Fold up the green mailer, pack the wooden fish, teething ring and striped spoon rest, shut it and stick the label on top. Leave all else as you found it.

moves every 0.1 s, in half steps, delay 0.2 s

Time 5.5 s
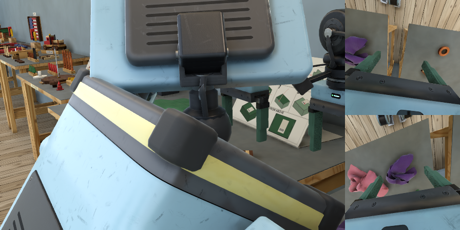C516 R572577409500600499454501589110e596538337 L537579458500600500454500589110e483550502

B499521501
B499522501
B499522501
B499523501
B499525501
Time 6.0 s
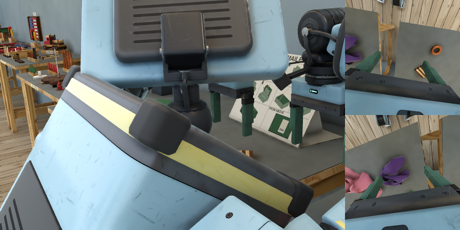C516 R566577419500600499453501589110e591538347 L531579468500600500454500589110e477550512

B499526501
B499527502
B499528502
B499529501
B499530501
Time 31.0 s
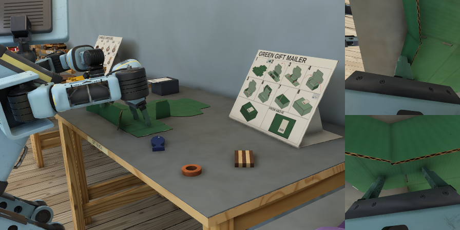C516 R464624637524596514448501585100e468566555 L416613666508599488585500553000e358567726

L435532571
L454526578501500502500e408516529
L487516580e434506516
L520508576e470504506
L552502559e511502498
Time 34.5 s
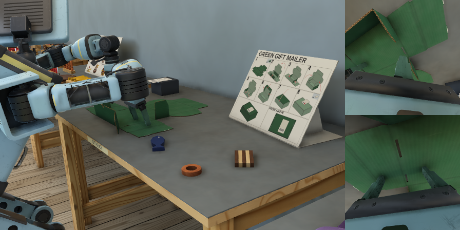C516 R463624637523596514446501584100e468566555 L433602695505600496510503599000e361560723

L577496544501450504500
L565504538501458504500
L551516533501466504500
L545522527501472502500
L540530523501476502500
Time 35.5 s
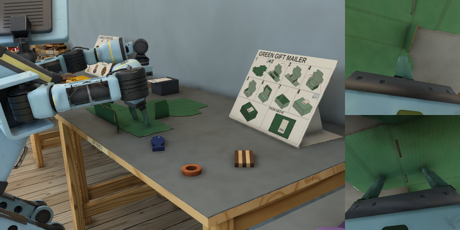C516 R463624637523596514446501584100e468566555 L461611712500600500447500585000e387564697

hold
hold
hold
L493494500500498500500
L481486496e473482538
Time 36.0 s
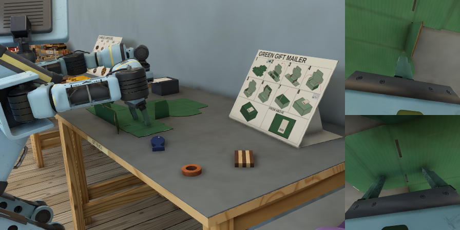C516 R463624637523596514446501584100e468566555 L461616713500600500447500585000e387567698

L473474489500498500500
L469464483
L461464476
L456472472
L451482468496502508500
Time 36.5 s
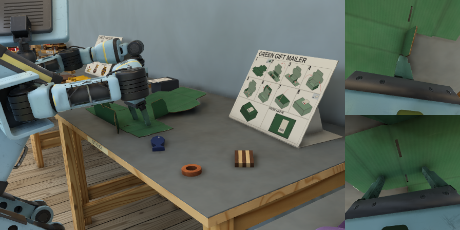C516 R463624637523596514445501584100e468566555 L455609710501600500446500584000e380563707

R503530501499504503476 L447490466491502516500
R502530503 L445504465488500521500
R499530506501504504460 L446514464488500521500e484506516
R501528504502502503472 L446522467488500518500e484508519
R499524503502500503462 L451524471491500516500e479510519
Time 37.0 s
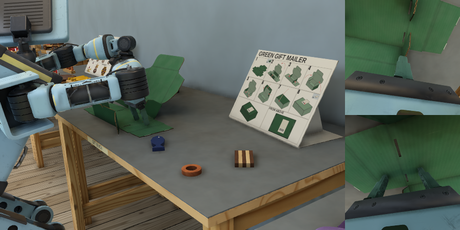C516 R463624638523596514446501584073e468566555 L441604701492600494446500584000e372560714

R499522503 L466528479492500510500e484516516
R498518504 L483530490
R499518506501500504477 L495528496498500504500
hold
L501526502
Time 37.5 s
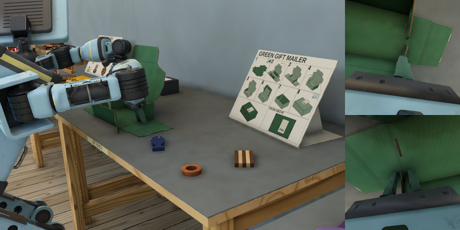C516 R464624637523596514447501585023e468566555 L432607695485598489446501584000e368562719

R496518508501500502500
R497518507
hold
hold
hold
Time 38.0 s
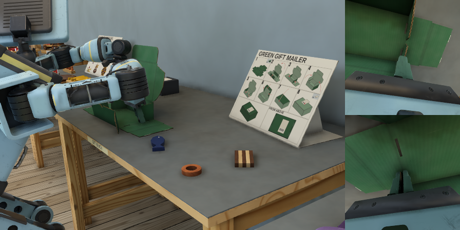C516 R463624637523596514446500584006e468566555 L432607694484598489446500584000e367562719

R501518504499500503490
hold
hold
hold
hold
hold
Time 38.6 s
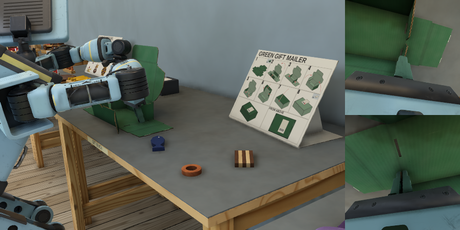C516 R463624638523596516445499583004e468566555 L432607695484598489446500584000e368562719

hold
R504520499
R504524499 L502518503
R504528499 L502504503
R505530497 L491486508499500503500
L472464519502500496500
R505530497 L448462533506500488500
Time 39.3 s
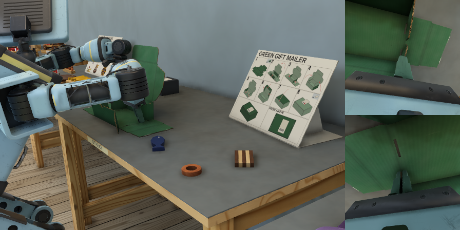C516 R463624638523596516444500583003e468566555 L431606695484598489446500584000e368562718

L428480544510500483500e404488554
L421502554510500483500e394500554
L422518563510500486500e394514546
L433536568508500490500e400524537
L447554571504500495500e416526526
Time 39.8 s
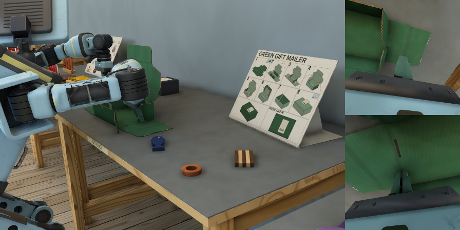C516 R463624638523596516444500583003e468566555 L414601705496600497446501584000e348559729

L460562569502500499500e432532518
L468566566e446536513
L474556554e461524507
L484538537
L494522519
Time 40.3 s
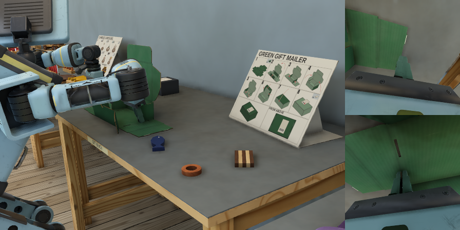C516 R463624638523596516444500583003e468566555 L400616723500600500446500584000e327567736

L498512508
hold
hold
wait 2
L502508496
L500516493500498500500
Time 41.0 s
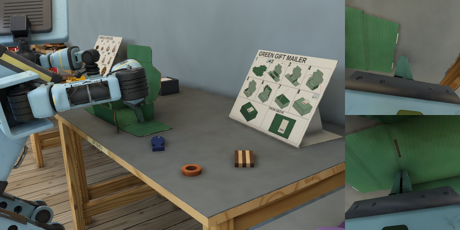C516 R463624638523596516444500583003e468566555 L398620727500600500446500584000e323569737

L497526488
L496532483500498500500
L495528486
L500520490
L506512488
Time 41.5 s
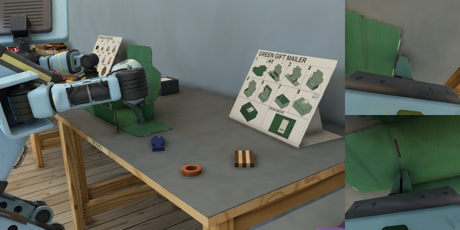C516 R463624638523596516444500583003e468566555 L397625723500600500445500583000e322571737

L512506482
L512494482498500501500
L508480490
L509466489
L513460484
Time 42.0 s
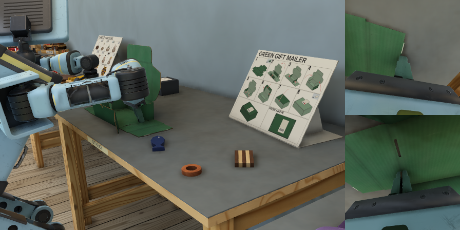C516 R463624638523596516444500583003e468566555 L397625721500600501444499583000e324571737

L517460476
L521462471
L526466463e530478494
L531476457e536478492
L535494452
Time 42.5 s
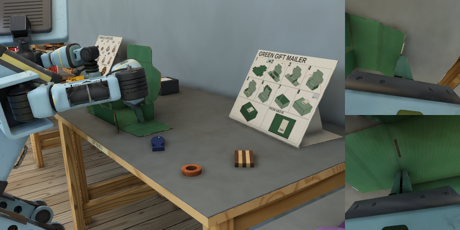C516 R463624638523596516444500583003e468566555 L400614717500600501444499583000e327567736

L535512449
L533514456493500497500
L527516462488500494500
L522522473487500492500
L516528484487502492500
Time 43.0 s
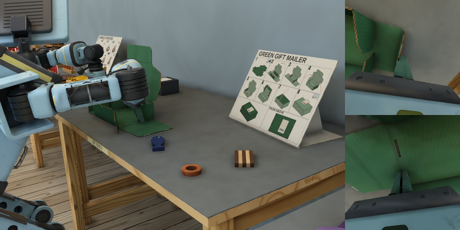C516 R463624638523596516444500583003e468566555 L407612705501600498444502583000e336565734

L504532499487500492500
L494536516487500492500
L488540525488500494500
L486542526490500492500
L492536517
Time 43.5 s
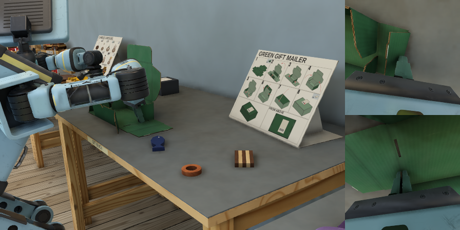C516 R463624638523596516444500583003e468566555 L408620705509599486445516582000e333570736

L500526507497500499500
L508514494
L511508488e513494498
L513508487
hold
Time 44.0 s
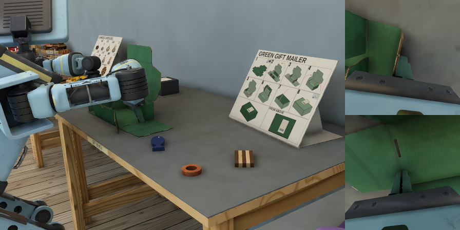C516 R463624638523596516444500583003e468566555 L406625707511598483445521581000e327574737

hold
hold
L509490492492500496500
L511472488486502490500
L513462484480502485500
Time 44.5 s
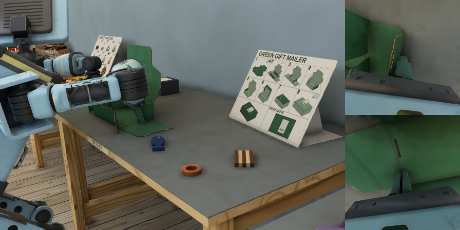C516 R463624638523596516444500583003e468566555 L407625706511598483445521581000e329573737

L517462479477500484500
L519472475478500486500
L521482471479502488510
L522484465480502489509
L524482461482502488522
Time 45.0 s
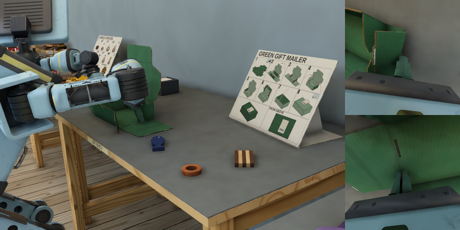C516 R463624638523596516444500583003e468566555 L409616703522592467449540576000e324574737

L524488461483502490500
L522494465483502492522
L521492466485502493500
L521486464488502494505e513498498
L529482454493502497500e529490497
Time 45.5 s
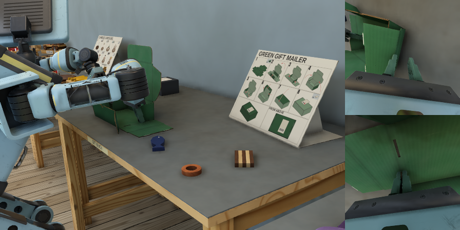C516 R463624638524596515445500583002e468566555 L414609696532582453454557568029e323575737

L535480449500502500505e547488494
L531492457509500506500e550482492
L522504473515500511500
L510514483523500523500
L502518492528500534495
